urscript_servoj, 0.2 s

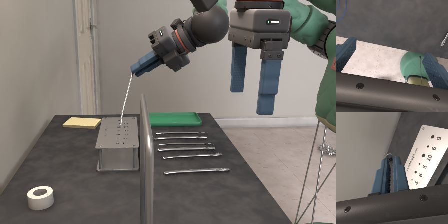R joints 120 0 -115 92 64 -82 -21, 845 201 222, 80 -23 -55, -57 -54 -61, 7. L joints 82 72 -57 102 93 -115 30, 686 563 252, 0 0 -100, 0 -100 0, 110. Torso joints 510. Camera 863 1027 374, -11 -95 -30, -99 11 2
servoj([2.0926, 0.0078, -1.9992, 1.6135, 1.1143, -1.4264, -0.3711]) # right
rq_move(239) # right
servoj([1.4291, 1.2576, -0.9866, 1.7786, 1.6152, -2.0155, 0.5174]) # left
rq_move(0) # left
set_torso([0.510])

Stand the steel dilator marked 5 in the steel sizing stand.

servoj([2.1227, 0.0223, -2.0513, 1.6289, 1.0755, -1.3420, -0.5778]) # right
rq_move(254) # right
servoj([1.4301, 1.2576, -0.9861, 1.7781, 1.6156, -2.0167, 0.5171]) # left
